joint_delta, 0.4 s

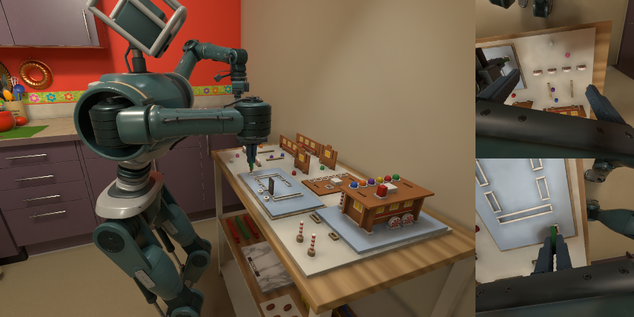R joints 91 -3 -94 89 91 -86 -18, 368 108 87, 0 0 -100, -94 -34 0, 6. L joints -11 123 30 128 -54 82 -132, 315 273 248, 0 0 -100, 0 100 0, 110. Torso joints 418. Base. Camera 336 -751 446, -2 92 -38, 100 2 0

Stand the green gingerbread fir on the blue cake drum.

R496502497503496504500497 B500500500
